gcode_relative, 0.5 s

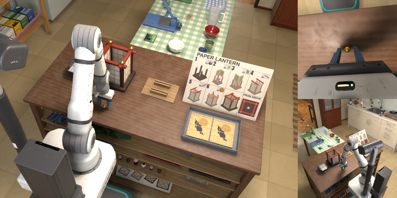R 426 66 24, 0 0 -100, 0 100 0, 41. Base. Camera -476 -407 1282, 63 16 -76, 31 -95 6

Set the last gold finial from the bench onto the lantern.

G91 G1 X0.3 Y-0.1 Z-4.8 A0.0 B0.0 C0.0 S0.5
